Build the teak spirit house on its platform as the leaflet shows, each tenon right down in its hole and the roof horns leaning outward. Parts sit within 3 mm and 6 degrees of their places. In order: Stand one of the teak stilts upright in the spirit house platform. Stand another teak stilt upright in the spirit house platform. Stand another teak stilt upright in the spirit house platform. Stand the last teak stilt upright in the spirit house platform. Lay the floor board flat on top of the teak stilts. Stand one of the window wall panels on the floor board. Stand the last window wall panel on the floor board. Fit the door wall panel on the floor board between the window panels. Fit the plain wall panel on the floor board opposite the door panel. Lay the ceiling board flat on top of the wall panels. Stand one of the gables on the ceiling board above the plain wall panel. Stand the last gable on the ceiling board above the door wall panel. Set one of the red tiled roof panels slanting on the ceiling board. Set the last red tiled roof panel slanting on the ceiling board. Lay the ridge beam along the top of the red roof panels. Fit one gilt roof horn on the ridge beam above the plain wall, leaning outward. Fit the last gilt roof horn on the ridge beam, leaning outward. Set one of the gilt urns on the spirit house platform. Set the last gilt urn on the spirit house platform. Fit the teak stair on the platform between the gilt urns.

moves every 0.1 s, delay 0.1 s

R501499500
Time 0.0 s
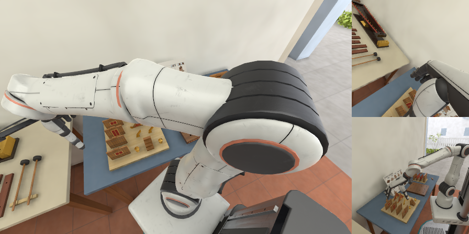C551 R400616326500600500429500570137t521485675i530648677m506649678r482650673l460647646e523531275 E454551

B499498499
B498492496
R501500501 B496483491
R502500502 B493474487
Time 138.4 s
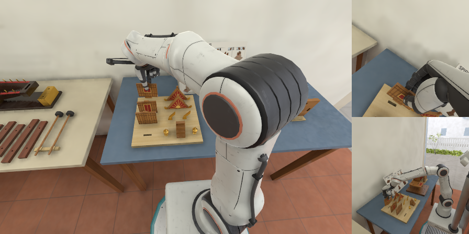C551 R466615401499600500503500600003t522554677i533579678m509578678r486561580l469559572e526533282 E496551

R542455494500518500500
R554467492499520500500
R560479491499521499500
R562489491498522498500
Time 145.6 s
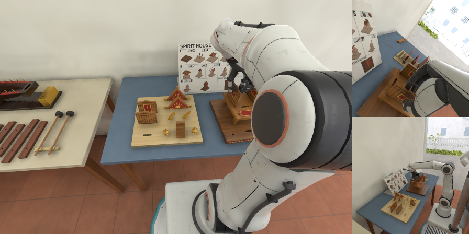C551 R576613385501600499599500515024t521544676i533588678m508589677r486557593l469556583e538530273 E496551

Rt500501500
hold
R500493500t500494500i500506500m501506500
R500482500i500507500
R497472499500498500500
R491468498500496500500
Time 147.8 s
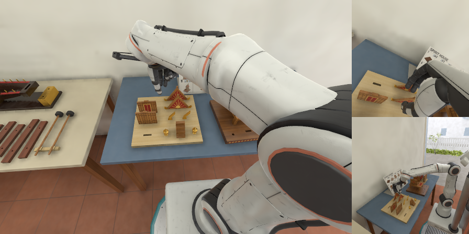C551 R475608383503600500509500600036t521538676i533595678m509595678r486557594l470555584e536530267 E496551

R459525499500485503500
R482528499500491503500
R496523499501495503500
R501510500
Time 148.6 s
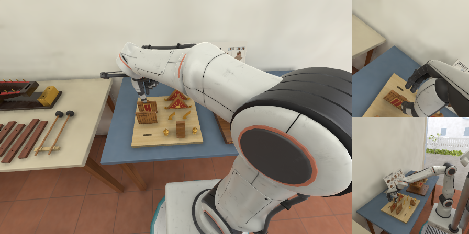C551 R463620383500600500493500600036t521538676i533595678m509595678r486557594l470555584e533530270 E496551

hold
R501499500
hold
R502500500
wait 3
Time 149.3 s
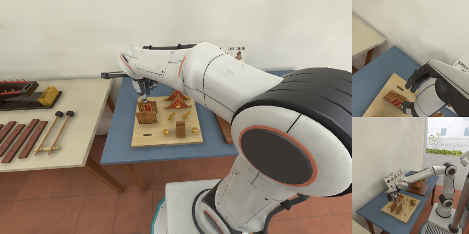C551 R464620383500600500493500600036t521538676i533595678m509595678r486557594l470555584e533530271 E496551

R501507500
R501516500t501505500i500499500m499499500r500500499
R501523500t500502500r500501500
R500524500t500502500m500499500
R501522499t500507498i500496499m500496499r500501498l500500498
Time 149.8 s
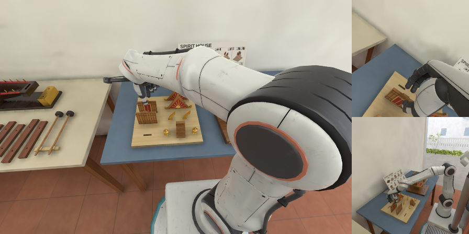C551 R464628383500600500493500600032t521541676i533595678m509594677r486557593l470555584e531531273 E496551

R501516499t500499500i500501500m500501500r500500501l500500501
R501507499t500504499i500498500m500499500r500500499l500500499
Rt501508498i500497499m500497499r500500496l501501497
Rt501513497i499494499m500494498r500500496
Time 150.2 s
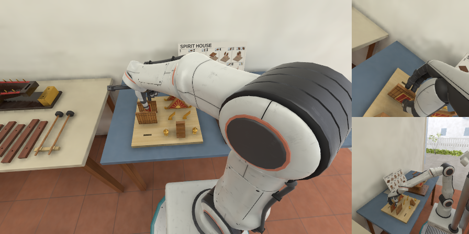C551 R464634383500600500493500600024t522546675i533592677m509592677r486558592l470556583e530531274 E496551

R501499500t500495502i500500501m500500501r500500502l500500502
Rt499494502i500502501m500502501l500499503
Rt499493503i501501501m500501502l500499503
Rt500503500i501496500m500496500
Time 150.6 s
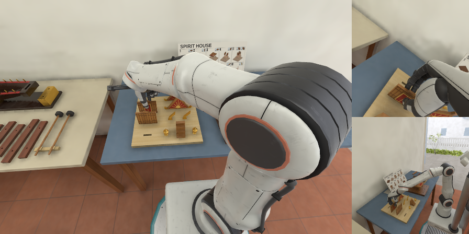C551 R464634383500600500493500600025t522545676i533591678m509591677r486557593l470555584e530531274 E496551

Rt500504500m500496500
Rt500505500i500495500m500495500
Rt500504500i500495500m500496500
Rt500504500i500495500m500496500
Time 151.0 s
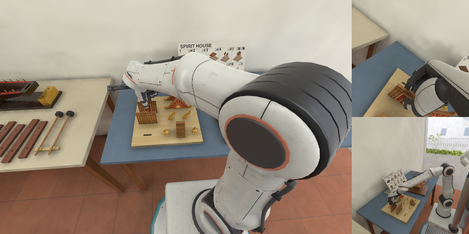C551 R464634383500600500493500600016t522549677i534586678m509586678r486557594l470555585e530531274 E496551

Rt500504500i500495500m500495500
Rt500504500i500495500m500496500
Rt500504500i500495500m500495500
Rt500499500i500499500m500495500
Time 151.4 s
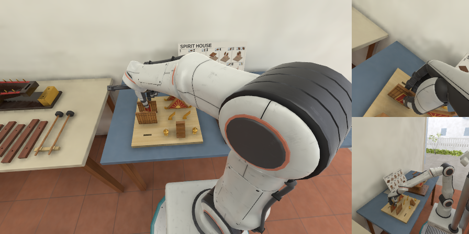C551 R464634383500600500493500600006t522553677i534580678m509581678r486557594l470555585e530531274 E496551

Rt500504498i499498499m500499499
Rt501511496i498496498m500498498r500500496l501501497
Rt501517494i498493497m500496497l501501496
Rt501515495m500494497r500500496
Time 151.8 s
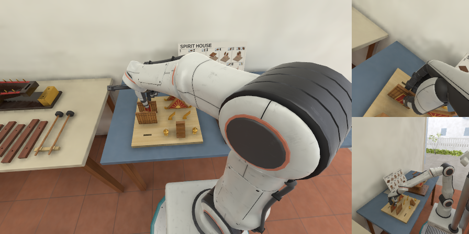C551 R464634383500600500493500600004t522554676i533579678m509580678r486557591l470556583e530531274 E496551

Rr500500496l501501496
Rt501513496r500500496
Rr500501496l500501497
Rr499501496l500501497
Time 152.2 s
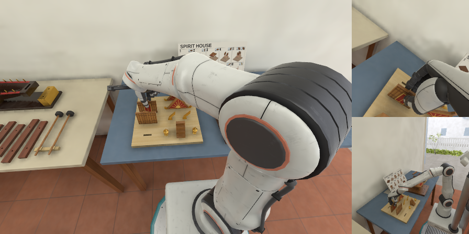C551 R464634383500600500493500600003t522555676i533579678m509579677r486558586l470557578e530531274 E496551

R501498499
R501491499r499501496l500501497
R501484499
R501479500m499494497r500501497l500501497
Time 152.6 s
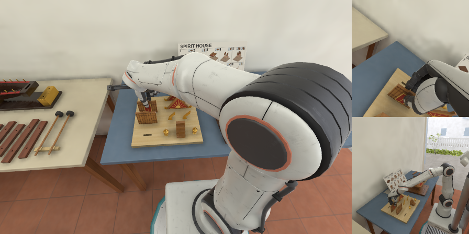C551 R464631383500600501493499600003t522555676i533579678m509579677r486558582l469558574e531531273 E496551

R501479500
R501486500r500502498
hold
hold
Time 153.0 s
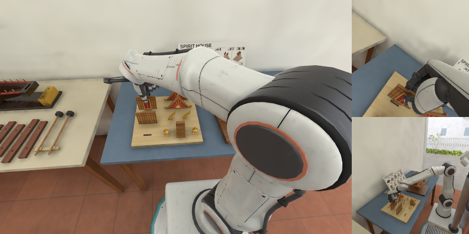C551 R464625383500600501493499600003t521555676i533579678m509579677r486560579l469559572e532530272 E496551

hold
R501499499
R508496499
R520491498500500501500
R534486497
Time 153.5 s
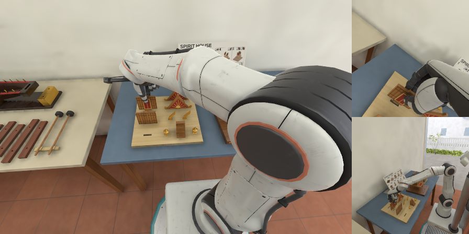C551 R467624383500600500493500600003t521555676i533579678m509579677r486560579l469559572e534530269 E496551

R546481497500500501500
R553478497500500501500
R556477496500499501500
R559476496500499501500
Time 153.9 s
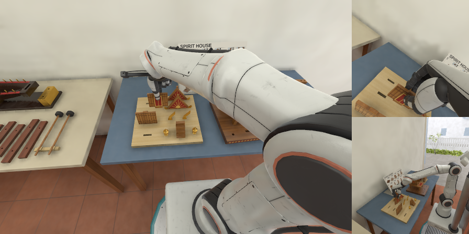C551 R489615382497600501492499600003t521555676i533579678m509579677r486560579l469559572e541530256 E496551

R557477496499500501500
R560476496499500501500
R560476496499499501500
R561475496
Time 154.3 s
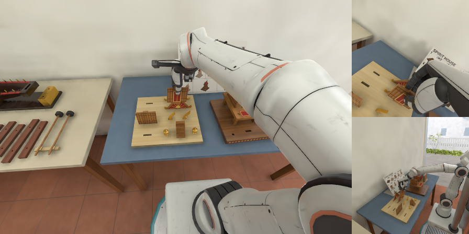C551 R511606380494600501491499600003t521555676i533579678m509579677r486560579l469559572e541532245 E496551

R563475497499500501500
R561476497499500501500
R562475497500499501500
R562475496
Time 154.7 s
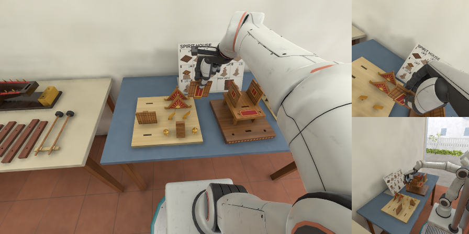C551 R537596378492600501490498600003t521555676i533579678m509579677r486560579l469559572e534532243 E496551

R561477497499500501500
R558478497
R555479498498499500500
R555480497498499500500
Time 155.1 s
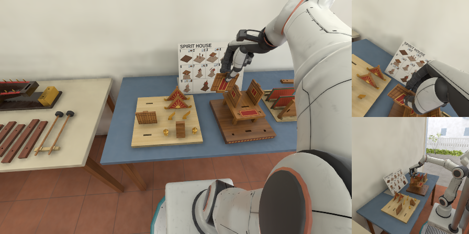C551 R562585376489599501489498599003t521555676i533579678m509579677r486560579l469559572e532531253 E496551

R555483497499500501500
R554488497499500501500
R552497498
R540510499499500500500
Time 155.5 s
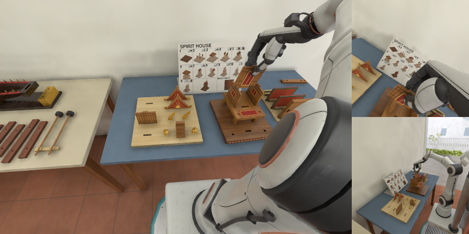C551 R586579375487599501489498599003t521555676i533579678m509579677r486560579l469559572e539530264 E496551

R519522499
R503521499499500500500
R499511500
hold
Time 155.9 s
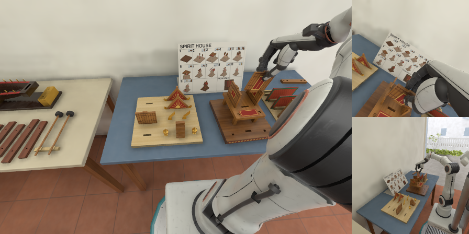C551 R593586374486599500488498599003t521555676i533579678m509579677r486560579l469559572e541530266 E496551

hold
hold
hold
hold
R498500499
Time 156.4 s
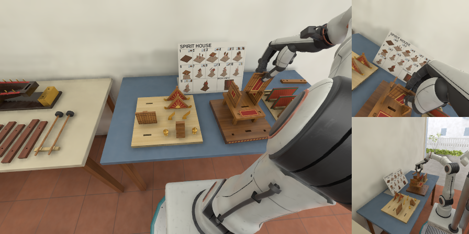C551 R593586374487599500488499599003t521555676i533579678m509579677r486560579l469559572e541530266 E496551

hold
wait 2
R500500500
R500502499
R500504499501501499500
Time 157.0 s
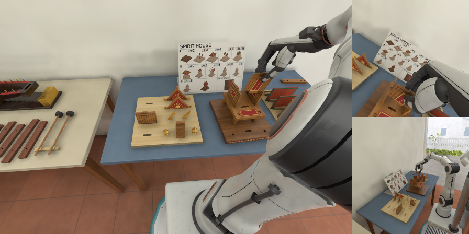C551 R593587374487599500488499599003t521555676i533579678m509579677r486560579l469559572e540530266 E496551

R500504499
R500504499
R500504499
R501504500
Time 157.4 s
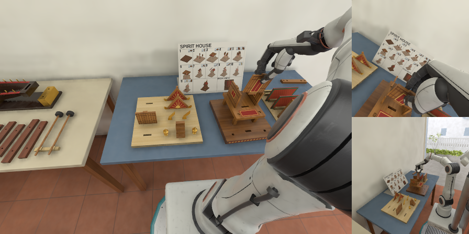C551 R593589374488599501489498599003t521555676i533579678m509579677r486560579l469559572e540530265 E496551

R503503500
R503503500
R502503500
R501504500
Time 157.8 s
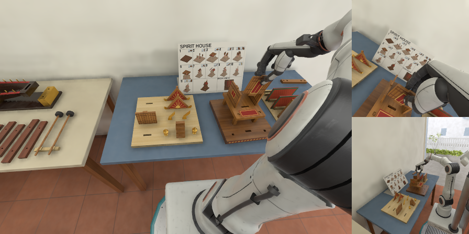C551 R594591374488599501489498599003t521555676i533579678m509579677r486560579l469559572e540530266 E496551

R501504500
R500503499
hold
hold
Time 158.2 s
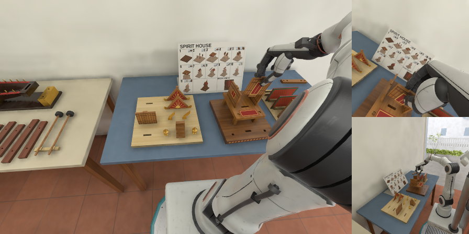C551 R594592374488599501489498599003t521555676i533579678m509579677r486560579l469559572e540530266 E496551

hold
R497504500500500497500
R494509499501500494500
R492513498501500492500
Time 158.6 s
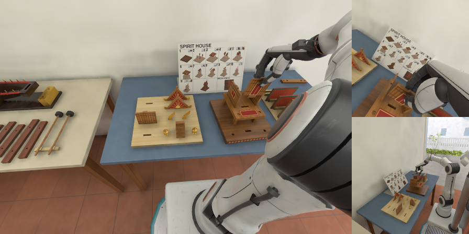C551 R594594374492600501489498599003t521555676i533579678m509579677r486560579l469559572e539530264 E496551

R491515498501500492500
R494519499501500495500
R497521499501500498500
R499520500500500499500
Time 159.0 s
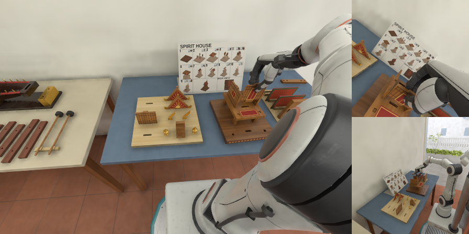C551 R592603374500600502489498599003t521555676i533579678m509579677r486560579l469559572e536530260 E496551

R499515500
R500508499
hold
Ri499494498
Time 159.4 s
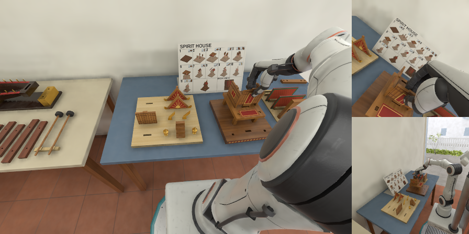C551 R591607374500600502489498599003t521555676i533579678m509579677r486560579l469559572e536530261 E496551

hold
R500500500
R500502500501500500500
R500504500
R500505499
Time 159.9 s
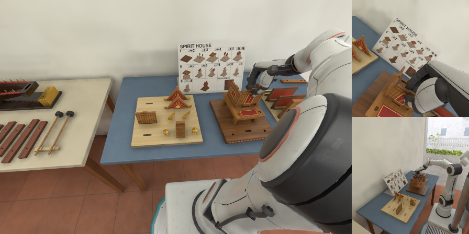C551 R591608374500600503489497599003t521555676i533579678m509579677r486560579l469559572e536530261 E496551

R500505499
R500505500
R500505500
R500505500
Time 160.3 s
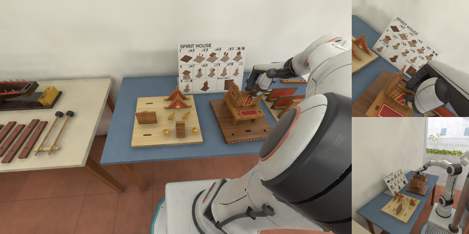C551 R591610374500600503489497599003t521555676i533579678m509579677r486560579l469559572e536530261 E496551

R500505500
R500505500
R500505499
R500505499
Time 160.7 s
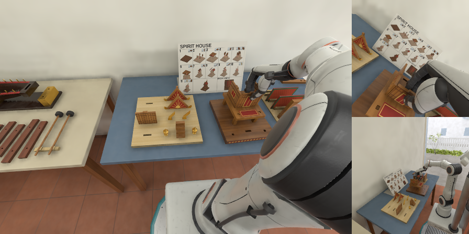C551 R592613374500600503489497599003t521555676i533579678m509579677r486560579l469559572e536530261 E496551

R500499500
R500499500
hold
hold
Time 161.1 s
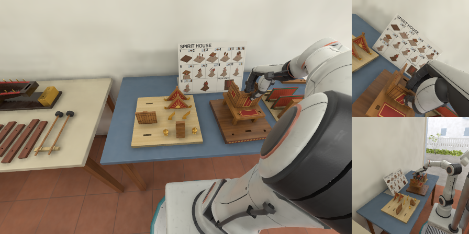C551 R592613374500600503489497599004t521555676i534579678m508579677r486560579l469559572e536530261 E496551

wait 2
Rt501510497i500495499m499495498
Rt500504499i500498499m500498499
Rt500499500i500501500m500501500
Rt500499500
Rt500498500i499502500m500502500
Rt500498500i500502500m500502500
Rt500495500i500505500m500505500r500499501l500499501
Rt500493500i500507500m500506500r500499505l501498505
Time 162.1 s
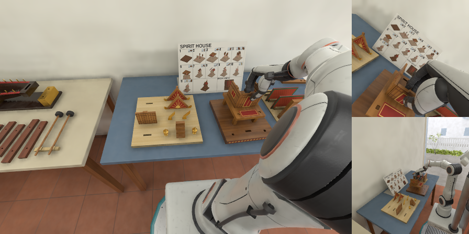C551 R592613374500600503489497599010t521551676i533582678m509582677r486560579l469559572e536530261 E496551

Rr500498505l500498504
Rm500503500r500498510l501498508
Rl500499505
Rt500499500r500499506l501500504
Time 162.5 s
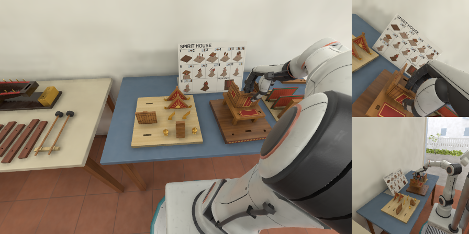C551 R592613374500600503489497599022t521545676i533588678m509588677r486557588l469556579e536530261 E496551

Rr500500503l501500502
Rr500500503l501500502
Rl500500502
R499498499t500497500i500503500m500503500l500500502
R499489499t500493500i500507500m500507500
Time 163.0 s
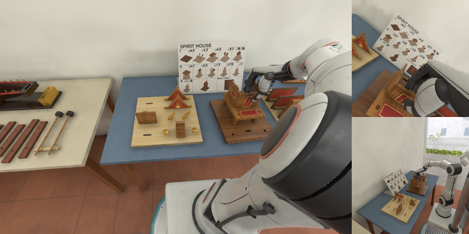C551 R592612374500600503489497599024t521544676i533589678m509589677r486557594l469556584e536530261 E496551

R499477500l501499501
R496469499
R488469499
R470479497
